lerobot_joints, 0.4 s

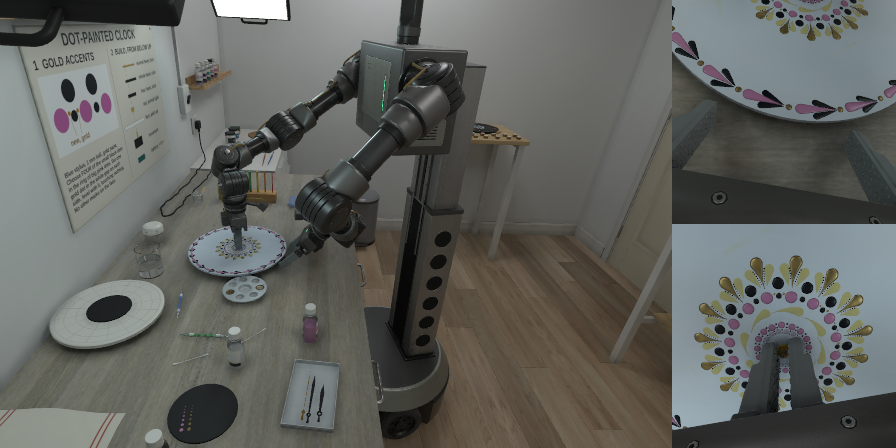R joints 54 -12 -50 31 -73 -55 102, 552 13 786, 0 0 -100, -15 99 0, 10. L joints 55 17 -142 109 56 -69 -114, 398 74 772, 65 -27 -71, -38 -92 0, 110. Torso joints 814. Base. Camera 534 1137 1436, -23 -86 -46, -97 23 5
{"right_j1.pos": 54.4, "right_j2.pos": -11.7, "right_j3.pos": -49.8, "right_j4.pos": 31.4, "right_j5.pos": -72.9, "right_j6.pos": -55.4, "right_j7.pos": 102.2, "right_grip.pos": 9, "left_j1.pos": 54.6, "left_j2.pos": 17.4, "left_j3.pos": -141.8, "left_j4.pos": 108.5, "left_j5.pos": 55.8, "left_j6.pos": -68.6, "left_j7.pos": -113.7, "left_grip.pos": 100, "t1.pos": 813.5, "forward.pos": 0.0, "left.pos": 0.0, "turn_left.pos": 0.0}

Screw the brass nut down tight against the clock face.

{"right_j1.pos": 53.5, "right_j2.pos": -11.5, "right_j3.pos": -47.4, "right_j4.pos": 32.0, "right_j5.pos": -72.6, "right_j6.pos": -57.7, "right_j7.pos": 119.9, "right_grip.pos": 18, "left_j1.pos": 54.6, "left_j2.pos": 17.4, "left_j3.pos": -141.9, "left_j4.pos": 108.6, "left_j5.pos": 56.0, "left_j6.pos": -68.7, "left_j7.pos": -113.8, "left_grip.pos": 100, "t1.pos": 813.2, "forward.pos": 0.0, "left.pos": 0.0, "turn_left.pos": 0.0}
